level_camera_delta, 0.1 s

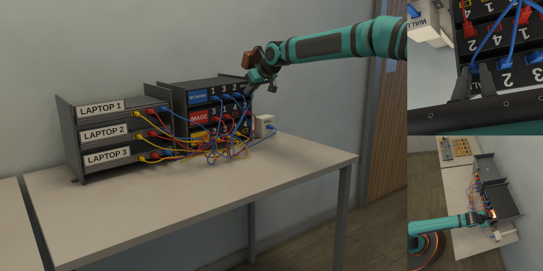R 169 245 1358, -39 66 64, -85 1 -53, 16. Camera 471, -1 30 96, 100 5 0

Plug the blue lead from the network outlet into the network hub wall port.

R494499510502500501484
